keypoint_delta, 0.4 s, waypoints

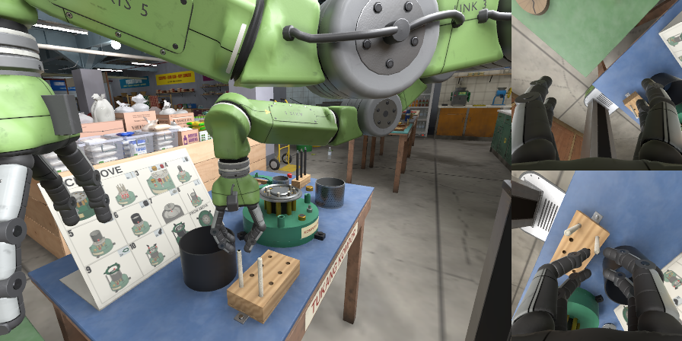R -45 289 467, 1 100 1, -100 1 -4, 18, tips 18 -17 147, 18 17 147, -18 17 146, -18 -17 147. L -195 127 202, 0 100 0, -15 0 99, 126, tips 18 74 147, 18 -74 147, -18 -74 147, -18 74 147. Base. Camera 1186, -1 28 96, 100 4 0

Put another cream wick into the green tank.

R500515502504500498495499498t500500500i500501500m500499500r500500500 L501500501 B500500500
